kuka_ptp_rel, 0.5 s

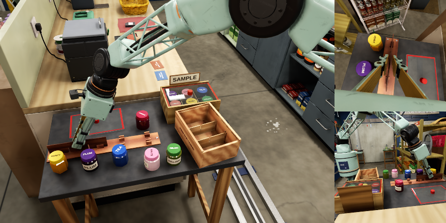R joints -48 65 62 33 35 -67, 707 910 56, 0 48 -88, 100 0 0, 16. Torso joints 164. Base. Camera 7 737 740, 75 -17 -64, -22 -98 0

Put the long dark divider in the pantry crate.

PTP_REL {A1 0.01, A2 0.03, A3 -0.08, A4 -0.01, A5 0.11, A6 0.01}
GRIP(1.9)
